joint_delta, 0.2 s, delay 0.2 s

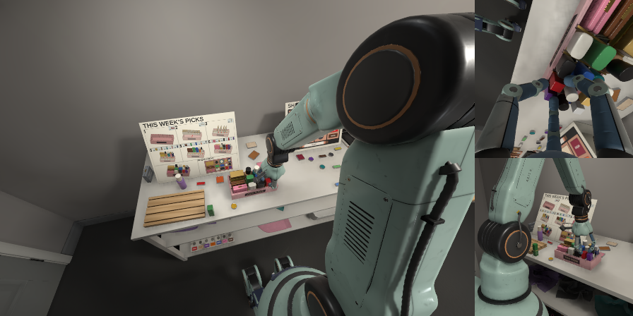R joints 4 14 127 -3 26 4, 374 -36 94, 7 -4 -100, 99 -8 8, 34, tips 0 -19 147, 24 14 148, -25 14 149. Torso joints 249. Base. Camera 48 191 693, 62 -16 -77, -25 -97 0

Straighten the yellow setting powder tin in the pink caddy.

R500470494504537495503t500501500i502501499m498501499
